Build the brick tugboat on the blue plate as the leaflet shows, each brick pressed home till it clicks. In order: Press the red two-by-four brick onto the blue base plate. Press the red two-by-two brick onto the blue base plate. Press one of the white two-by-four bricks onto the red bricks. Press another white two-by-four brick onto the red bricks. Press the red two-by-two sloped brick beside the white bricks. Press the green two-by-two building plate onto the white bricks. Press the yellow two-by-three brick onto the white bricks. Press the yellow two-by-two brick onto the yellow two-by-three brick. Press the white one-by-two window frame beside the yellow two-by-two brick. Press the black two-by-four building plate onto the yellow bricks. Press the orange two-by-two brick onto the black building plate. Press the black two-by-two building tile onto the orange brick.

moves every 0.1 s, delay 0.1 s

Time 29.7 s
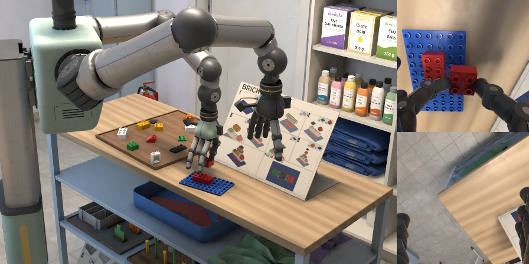C523 R547672636499600500471500596126t500425645i523574647m500574647r477574647e496579584 L510724715499600501555500584025t500522644i523422645m500479646r477423645e470622770

L515502464500497500500e518498461
L510506474500498499500
L506505486
L501503496
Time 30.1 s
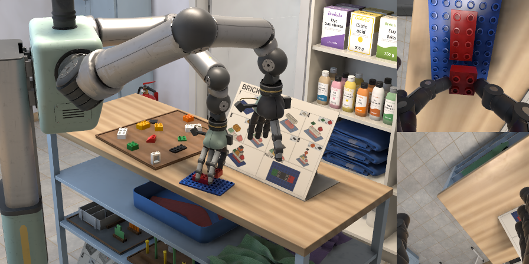C523 R547672636500600500471500596126t500425645i523574647m500574647r477574647e495580584 L515726705499600501552500585025t500522644i523422645m500479646r477423645e475623757

hold
hold
hold
L498500500499499501500
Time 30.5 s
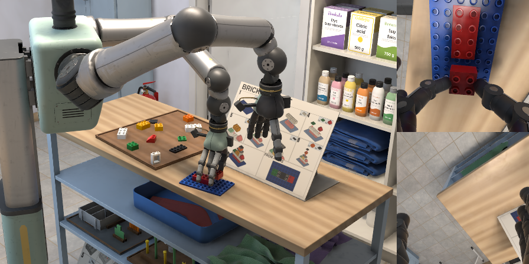C523 R547672636500600500471500596126t500425645i523574647m500574647r477574647e495580584 L515726705499600501552500585025t500522644i523422645m500479646r477423645e475623757

L497501501498499501500
L497502502
L498503501
L498506500
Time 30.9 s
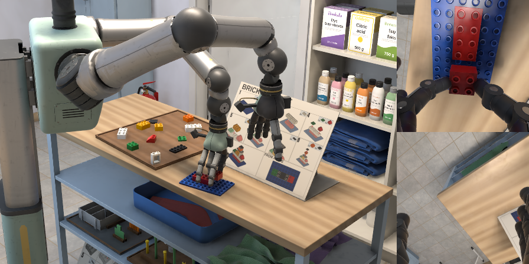C523 R547672636500600500471500596126t500425645i523574647m500574647r477574647e495580584 L514728705498600499552502586025t500522644i523422645m500479646r477423645e475624758

L498509500
L497510501
L497509502
L497506502
